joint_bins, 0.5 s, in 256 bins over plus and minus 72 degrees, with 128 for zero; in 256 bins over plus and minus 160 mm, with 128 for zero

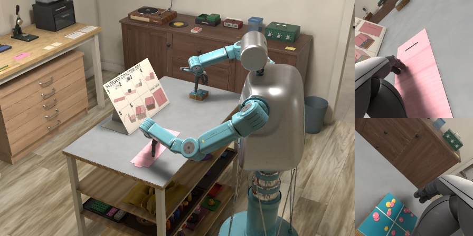R joints 97 67 -106 86 60 -95 127, 466 -553 72, 0 0 -100, -25 -97 0, 96, tips 15 -12 123, 21 106 124, 4 106 125. L joints 59 11 -44 61 69 -72 -55, 569 46 -3, 1 -1 -100, -13 99 -1, 96, tips 15 36 107, 21 -130 107, 4 -131 108. Torso joints 267. Base. Camera -29 1857 1297, 22 -83 -51, -97 -25 -1

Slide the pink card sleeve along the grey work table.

128 128 128 128 128 128 128 255 128 128 128 128 128 128 128 128 128 131 121 126 121 128 128 124 255 128 128 128 128 128 128 128 128 128 128 128 128 128
